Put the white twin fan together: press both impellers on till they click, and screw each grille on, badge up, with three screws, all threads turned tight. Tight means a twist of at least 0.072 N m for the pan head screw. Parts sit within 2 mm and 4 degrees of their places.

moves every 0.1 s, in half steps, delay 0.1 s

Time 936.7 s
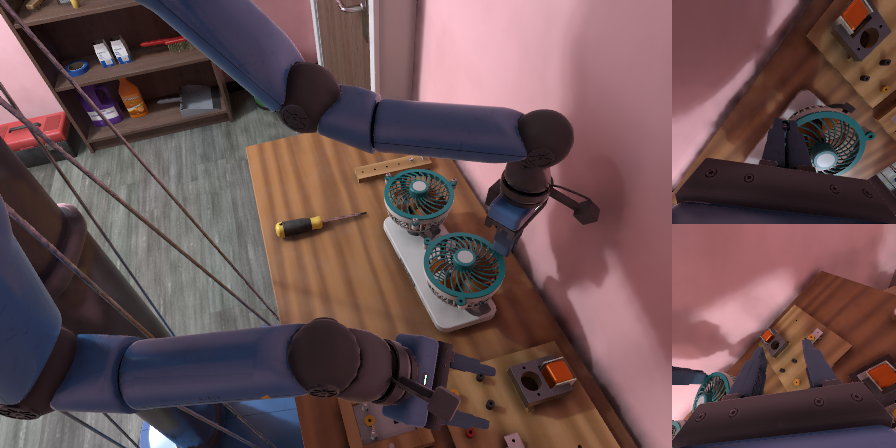C550 R534646301580560501475536410051e408613300 L558657366500600500429500430008e482593389

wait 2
L500502500
L500498500
hold
L501498497
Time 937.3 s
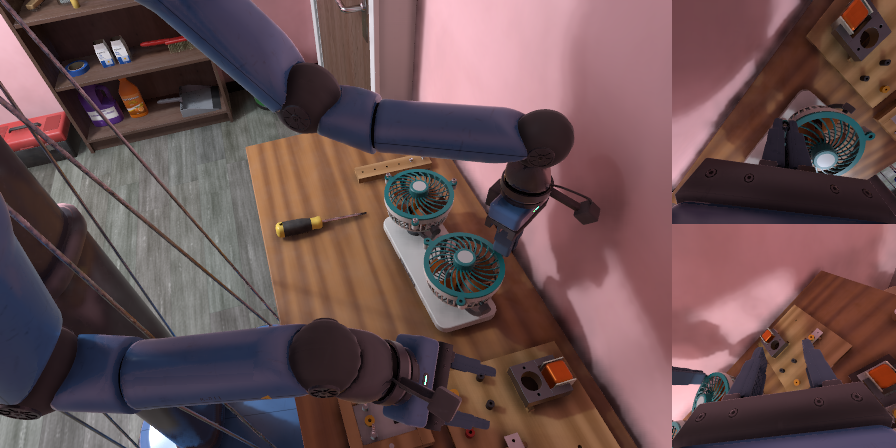C550 R535646301580561501475536410051e408613300 L558657365500600500429500430008e482593389

hold
L500502500
L500506500
L500506500
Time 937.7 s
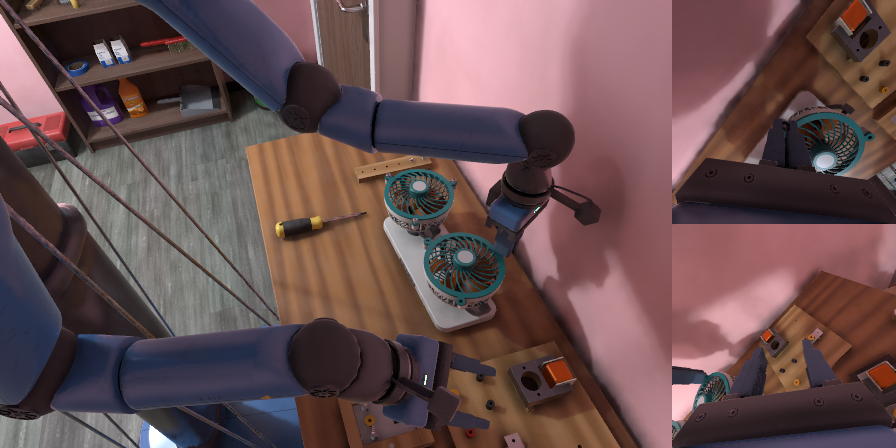C550 R535646301580560501475536410051e408613300 L558657365500600500429500430008e482593389

L500508500
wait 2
L500502500
L500498500
L501496502
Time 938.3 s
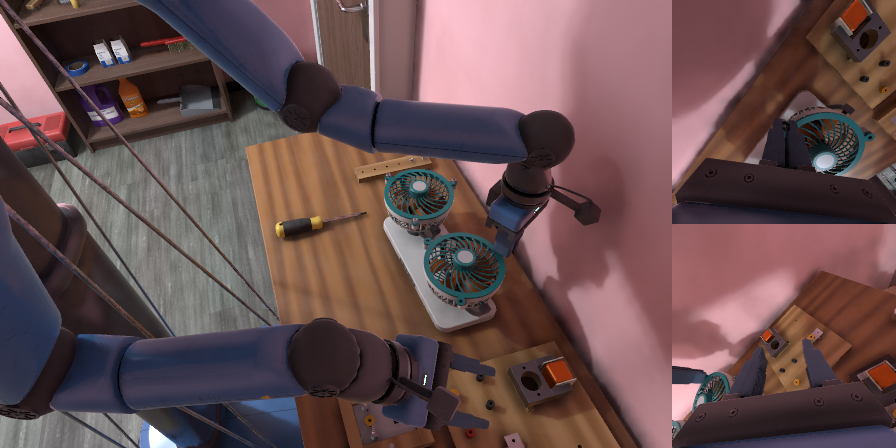C550 R535646301580561501475536410051e408613300 L558657365500600500429500430008e482593389

hold
L499500503
L498504501
L500506500
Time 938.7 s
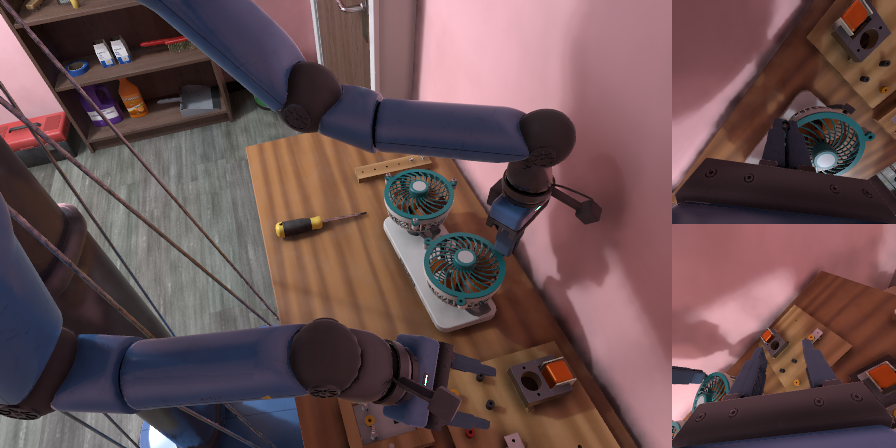C550 R535646301580560501475536410051e408613300 L558657366500600500429500430008e482593389

L500506500
L500508500
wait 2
L500502500
L500498500
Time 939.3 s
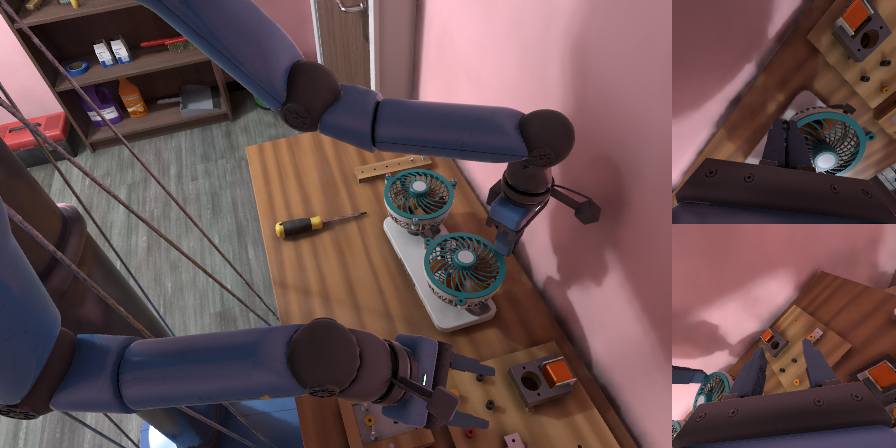C550 R535646301580560501475536410051e408613300 L558657366500600500429500430008e482593389

L497496499
L496498498
L496500498
L497502499
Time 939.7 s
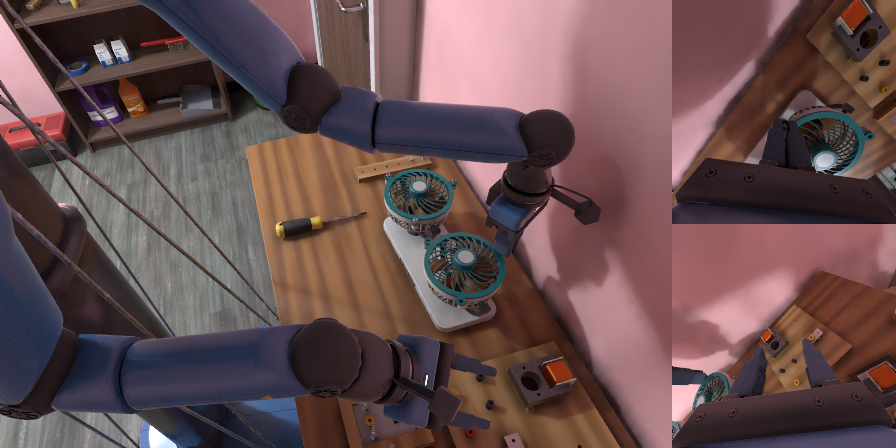C550 R535646301580561501475536410051e408613300 L558657365500600500429500430008e482593389

L500504500
L500506500
L500508500
hold
hold
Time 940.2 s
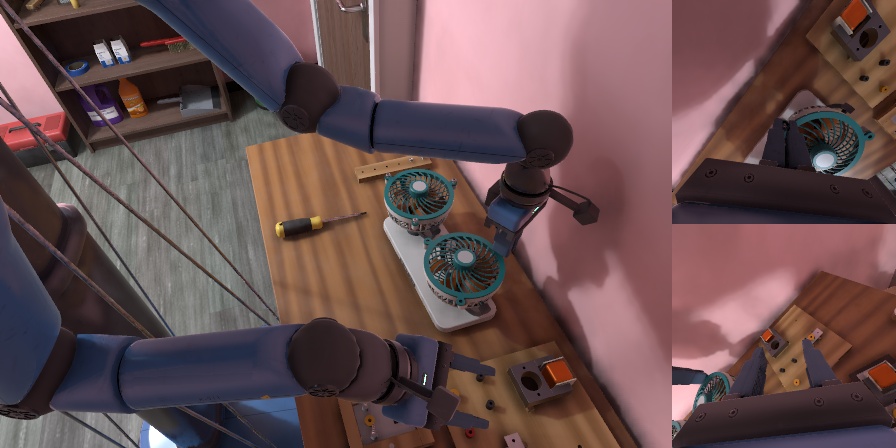C550 R534646301580560501475536410051e408613300 L558657365500600500429500430008e482593389

L500502500
L500498500
L501496502
L502498503
hold
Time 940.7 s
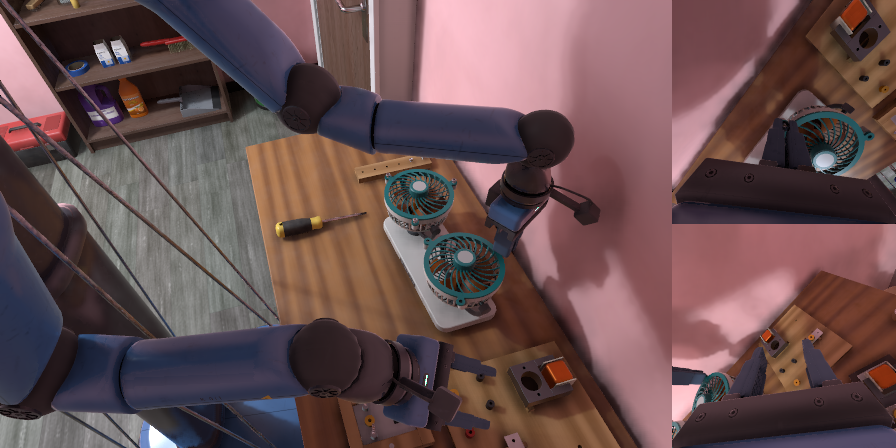C550 R535646301580561501474536410051e408613300 L558657365500600500429500430008e482593389

L498502501
L498506501
L500508500
hold
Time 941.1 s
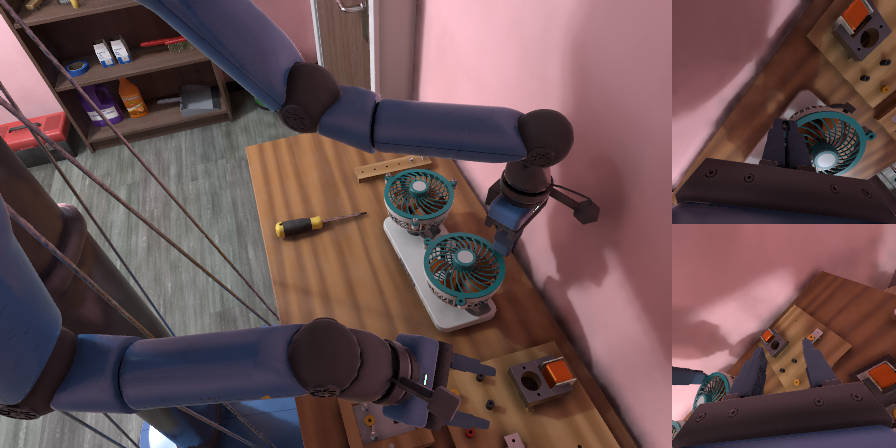C550 R535646301580560501475536410051e408613300 L558657366500600500429500430008e482593389

hold
hold
L500506500
L500504500
L500496500
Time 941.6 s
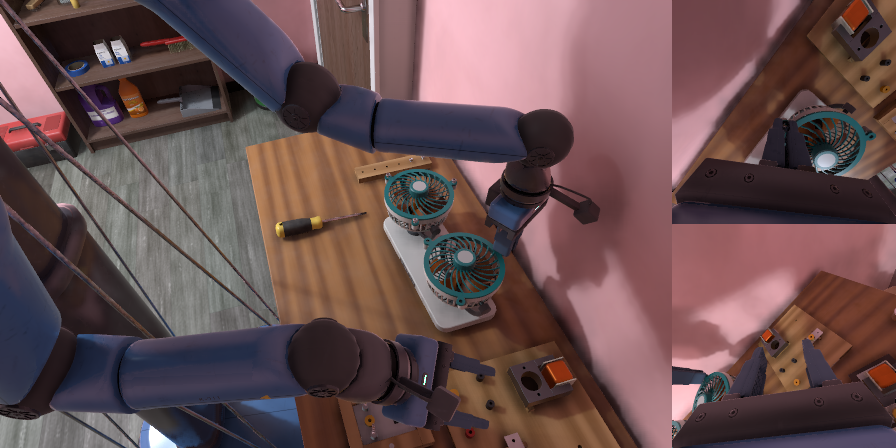C550 R535646301580560501475536410051e408613300 L558657366500600500429500430008e482593389

L500488500
L499478498
L499474498
L499476498
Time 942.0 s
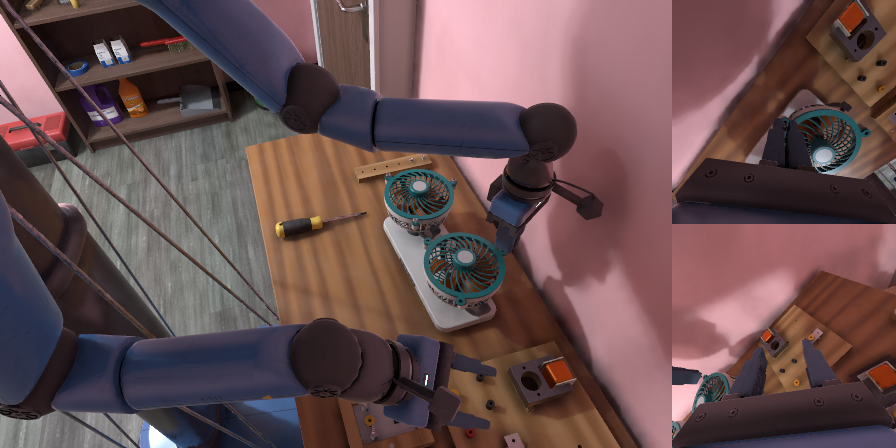C550 R535646301580561501475536410051e408613300 L558653365500600500429500430008e481593389

L499480498
L500486500
hold
L500498500
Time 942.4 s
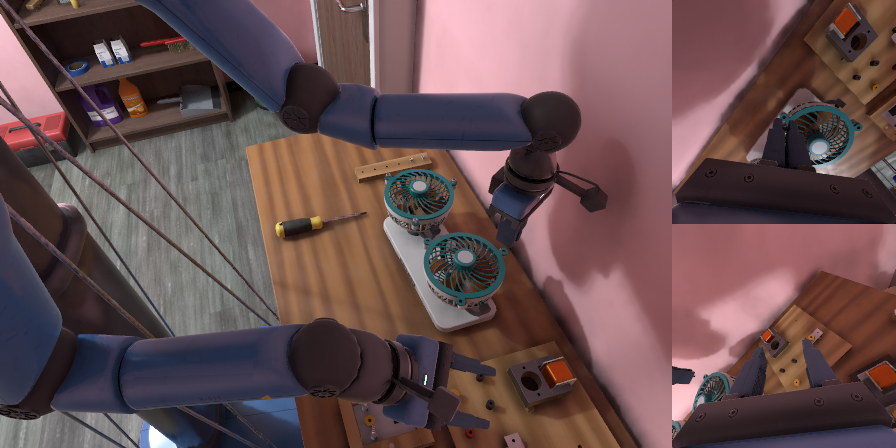C550 R535646301580560501475536410051e408613300 L558650365500600500429500430008e482593389

hold
hold
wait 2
L500506500
L500514500
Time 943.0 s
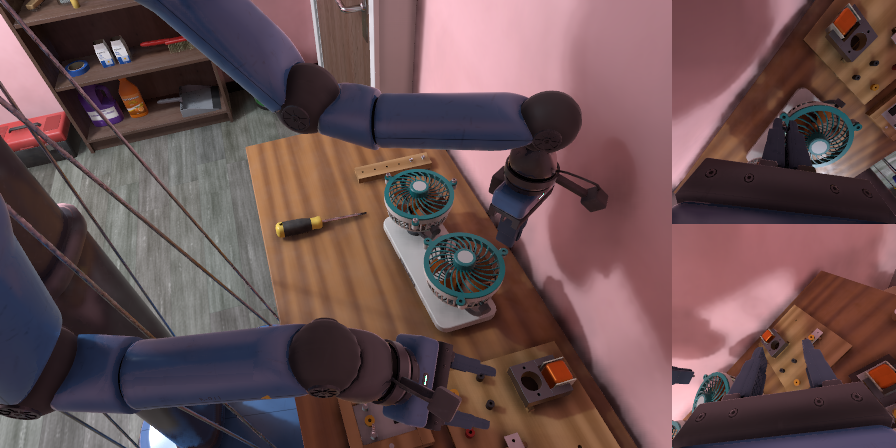C550 R535646301580560501475536410051e408613300 L558651365500600500429500430008e482593389

L500520500
L500524500
L499524498
L500520500
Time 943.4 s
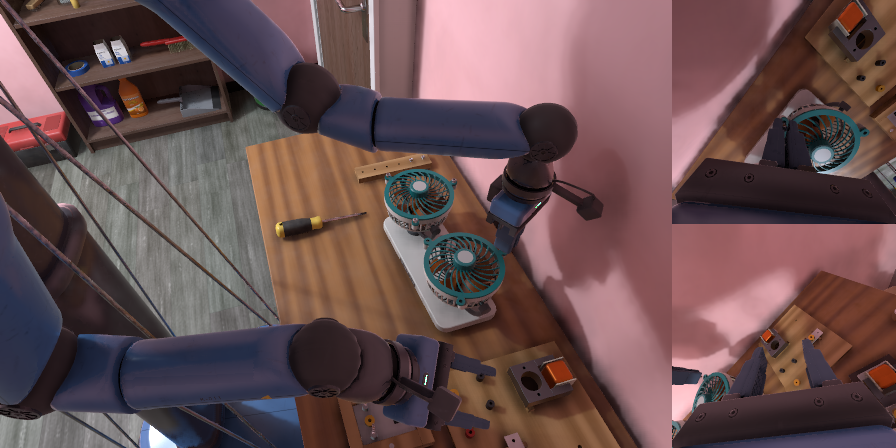C550 R535646301580561501475536410051e408613300 L558656365500600500429500430008e482593389

L500514500
L500508500
hold
hold
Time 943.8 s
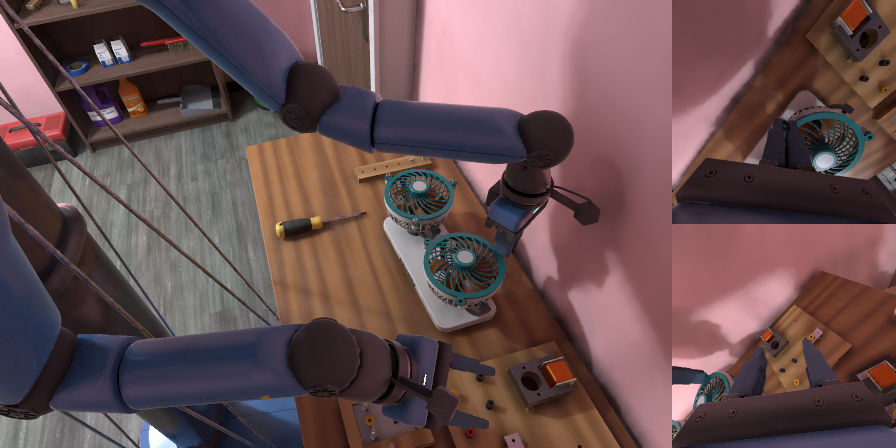C550 R534646301580560501475536410051e408613300 L558657365500600500429500430008e482593389

hold
L500502500
L500498500
L500496500
hold
